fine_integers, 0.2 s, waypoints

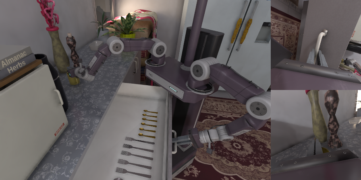R 579 -540 316, 23 -96 -15, -97 -23 1, 2. L 238 237 76, 60 -62 -50, 35 -36 86, 13. Camera 736 564 819, -46 -68 -57, -83 56 1
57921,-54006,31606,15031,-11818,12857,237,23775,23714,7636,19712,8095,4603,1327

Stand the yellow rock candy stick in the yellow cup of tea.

57893,-53938,31423,15063,-11823,12821,13,23879,23775,7630,19722,8098,4655,0
